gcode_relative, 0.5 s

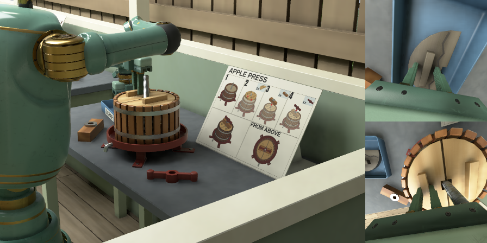R 486 49 942, 0 0 -100, -4 -100 0, 17. L 619 329 778, 0 -1 -100, 97 -26 0, 40. Base. Camera -470 -1376 1404, 60 74 -32, 78 -63 0

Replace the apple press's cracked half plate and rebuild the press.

T1 G91 G1 X-1.0 Y0.2 Z8.1 A0.0 B0.0 C0.0 S36.4
T2 G91 G1 X-3.1 Y-1.9 Z35.1 A0.0 B0.0 C-0.5 S40.4
